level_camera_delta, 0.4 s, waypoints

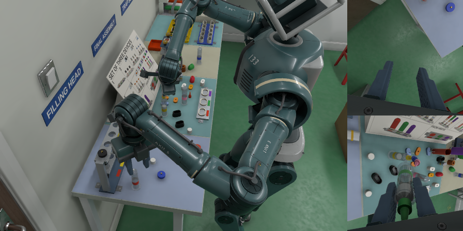R -29 739 947, -7 82 56, -15 -57 81, 25. L -96 665 501, 0 100 0, 86 0 51, 37. Base. Camera 991, 0 69 73, 100 0 0

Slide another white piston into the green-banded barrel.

R512616452447513500490 L500500500 B500500500
